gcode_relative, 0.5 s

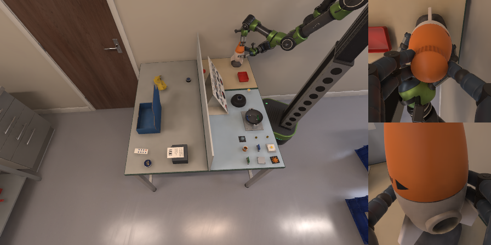R 604 -3 934, 94 23 -26, 24 -97 0, 79, tips 0 -47 145, 12 49 146, -12 50 146. L 611 -2 1036, -1 1 -100, 39 -92 -1, 36, tips 0 28 144, 12 -26 146, -12 -25 146. Base. Camera 350 1461 2003, 29 -44 -85, -88 -47 -5

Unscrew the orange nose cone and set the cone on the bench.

T1 G91 G1 X0.0 Y0.0 Z0.0 A0.0 B0.0 C0.0 S64.2
T2 G91 G1 X0.5 Y0.1 Z0.5 A0.1 B-0.3 C22.2 S21.1
T2 M100 (thumb) 0.0 3.4 1.2
T2 M100 (index) 0.0 -1.9 0.3
T2 M100 (middle) 0.0 -3.0 0.4
